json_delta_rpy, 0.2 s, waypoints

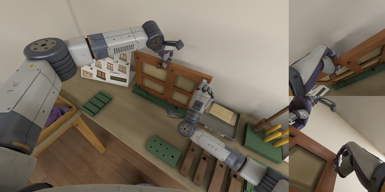R 555 -240 298, 89 -46 9, -8 4 100, 1, tips 17 34 106, 18 57 108, 7 45 63, -10 43 56, -22 42 51. L 667 -71 311, 1 -10 -100, -88 48 -6, 19, tips 15 -32 126, 22 -66 128, 4 -66 129, -10 -40 66, -22 -39 59. Base. Head 4 50. Camera 126 6 697, 64 5 -77, 7 -100 0

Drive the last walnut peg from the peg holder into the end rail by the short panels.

{"right": {"position": {"x": 10.4, "y": -6.3, "z": -0.1}, "rotation": {"roll": 0.0, "pitch": 0.3, "yaw": 0.0}, "grip": 0.00, "thumb": {"thumb_x": 1.5, "thumb_y": 18.9, "thumb_z": -11.0}, "index": {"index_x": 4.1, "index_y": -17.8, "index_z": -12.5}, "middle": {"middle_x": 0.0, "middle_y": -0.5, "middle_z": 0.1}, "ring": {"ring_x": -0.2, "ring_y": 0.4, "ring_z": -0.3}, "little": {"little_x": 0.6, "little_y": -0.4, "little_z": 0.8}}, "left": {"position": {"x": 0.0, "y": -0.2, "z": -1.2}, "rotation": {"roll": 0.0, "pitch": 0.1, "yaw": 0.0}, "grip": 0.04, "thumb": {"thumb_x": 0.2, "thumb_y": -15.4, "thumb_z": -4.8}, "index": {"index_x": -0.9, "index_y": 10.1, "index_z": -2.3}, "middle": {"middle_x": 0.6, "middle_y": 11.1, "middle_z": -3.8}, "ring": {"ring_x": 0.0, "ring_y": 0.5, "ring_z": -0.7}, "little": {"little_x": 0.1, "little_y": -0.1, "little_z": 0.0}}, "base": {"forward": -0.1, "left": -0.1, "turn_left": 0.0}}
